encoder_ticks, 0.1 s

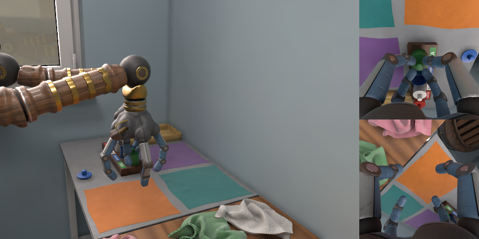R joints -17 11 0 91 0 -102 -81, 602 -80 939, 0 0 -100, -14 99 0, 110, tips 0 -65 179, 65 0 178, 0 65 178, -64 0 179. L joints -2 15 2 78 -1 -93 53, 651 237 878, 0 0 -100, -60 -80 0, 28, tips 0 25 178, 24 0 177, 0 -23 177, -24 0 177. Torso joints 629. Base. Camera 447 -871 1341, 32 90 -30, 95 -33 3
1849,2178,2051,3082,2048,888,1125,110,0,-65,179,65,0,178,0,65,178,-64,0,179,2021,2214,2076,2939,2040,994,2654,28,0,25,178,24,0,177,0,-23,177,-24,0,177,629,0,0,2048

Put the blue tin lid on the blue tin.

1849,2178,2051,3083,2048,888,1125,110,0,-64,179,65,0,178,0,65,178,-64,0,178,2020,2212,2076,2957,2040,977,2655,35,0,28,179,26,0,178,0,-27,179,-27,0,178,629,0,0,2048
